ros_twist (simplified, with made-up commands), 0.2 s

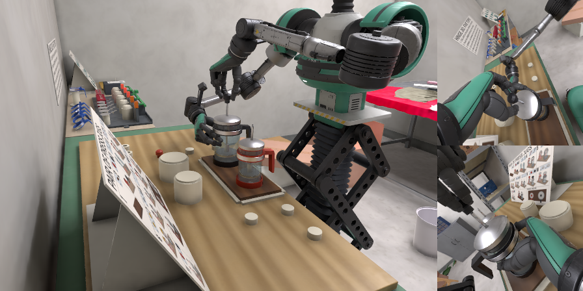R 391 -53 121, -60 72 -34, 77 64 -1, 79, tips 15 -1 125, 23 95 127, 6 90 126, -10 43 56, -22 41 51. L 383 -50 260, 0 0 -100, -27 96 0, 31, tips 15 -24 124, 24 -70 125, 7 -70 126, -10 -40 64, -22 -41 56. Base. Camera 799 831 466, -38 -85 -36, -92 40 1

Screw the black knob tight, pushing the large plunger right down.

right_twist: {linear: {x: 0.000, y: 0.000, z: 0.000}, angular: {x: 0.00, y: 0.00, z: 0.00}}
right_gripper: {position: 0.063}
right_thumb: {thumb_x: 0.000, thumb_y: 0.000, thumb_z: 0.000}
right_index: {index_x: 0.000, index_y: 0.000, index_z: 0.000}
right_middle: {middle_x: 0.000, middle_y: 0.000, middle_z: 0.000}
right_ring: {ring_x: 0.000, ring_y: 0.000, ring_z: 0.000}
right_little: {little_x: 0.000, little_y: 0.000, little_z: 0.000}
left_twist: {linear: {x: 0.001, y: 0.001, z: 0.001}, angular: {x: -0.05, y: 0.01, z: 1.92}}
left_gripper: {position: 0.031}
left_thumb: {thumb_x: 0.000, thumb_y: 0.000, thumb_z: 0.000}
left_index: {index_x: 0.000, index_y: 0.000, index_z: 0.000}
left_middle: {middle_x: 0.000, middle_y: 0.000, middle_z: 0.000}
left_ring: {ring_x: 0.000, ring_y: 0.000, ring_z: 0.000}
left_little: {little_x: 0.001, little_y: 0.007, little_z: 0.003}
cmd_vel: {linear: {x: 0.000, y: 0.000}, angular: {z: 0.00}}
